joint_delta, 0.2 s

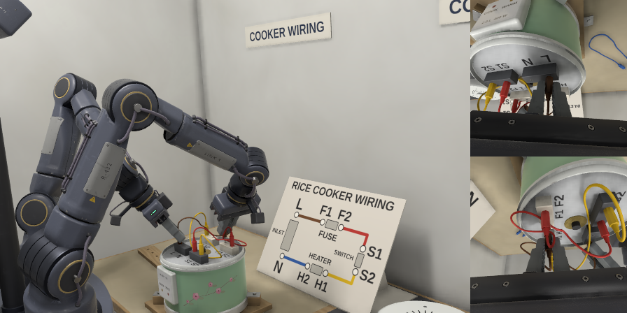R joints -26 34 -28 92 35 69 -114, 470 -66 208, -11 60 -79, -98 -18 1, 10. L joints -22 24 32 130 -80 47 100, 370 -1 191, 58 -10 -81, 17 98 0, 11. Torso joints 508. Base. Camera 17 -1198 606, 40 90 -17, 91 -41 -7

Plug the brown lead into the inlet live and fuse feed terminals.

R502502501499501499499490 L502507496501499495501490 T499 B500500500
